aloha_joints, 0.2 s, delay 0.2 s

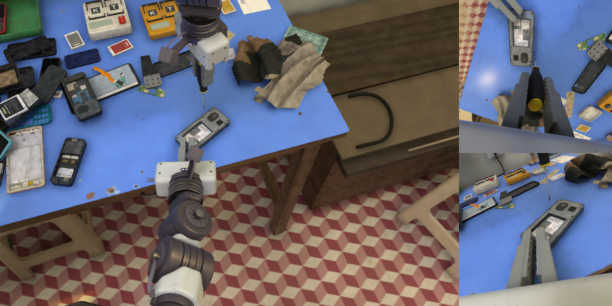R joints 49 -14 -97 51 3 3 -125, 481 371 22, 24 92 -30, 97 -26 0, 6. L joints 103 50 -122 74 -72 14 130, 537 438 116, -1 0 -100, -28 96 0, 21. Torso joints 697. Camera 413 -76 752, 17 46 -87, 95 -30 2
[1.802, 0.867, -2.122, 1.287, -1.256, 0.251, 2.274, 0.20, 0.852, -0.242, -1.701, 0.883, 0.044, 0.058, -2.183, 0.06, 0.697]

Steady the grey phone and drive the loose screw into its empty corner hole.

[1.770, 0.795, -2.128, 1.160, -1.244, 0.292, 2.231, 0.00, 0.850, -0.247, -1.705, 0.869, 0.036, 0.057, -2.182, 0.08, 0.697]
